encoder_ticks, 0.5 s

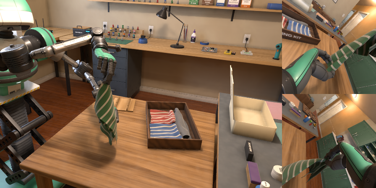R joints 107 -5 -80 51 30 -107 61, 658 -37 1101, 10 -46 -88, 85 -41 31, 0, tips 15 39 124, 24 52 126, 6 53 125, -10 43 55, -22 42 51. L joints 42 41 -53 96 37 -17 99, 605 36 852, 22 -93 -30, -95 -27 13, 34, tips 15 -22 124, 24 -71 125, 6 -71 125, -10 -40 66, -22 -39 59. Torso joints 215. Base. Camera 1109 -728 1425, -36 84 -42, 91 41 4
3270,1991,1136,2625,2386,830,2746,0,15,39,124,24,52,126,6,53,125,-10,43,55,-22,42,51,2530,2512,1447,3138,2471,1858,3178,34,15,-22,124,24,-71,125,6,-71,125,-10,-40,66,-22,-39,59,215,0,0,2048

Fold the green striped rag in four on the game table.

3270,1991,1136,2625,2386,829,2746,0,17,56,118,21,42,122,5,48,122,-10,44,55,-22,41,52,2530,2498,1450,3131,2463,1853,3177,18,15,-29,124,24,-61,125,6,-61,125,-10,-40,66,-21,-39,60,215,0,0,2048
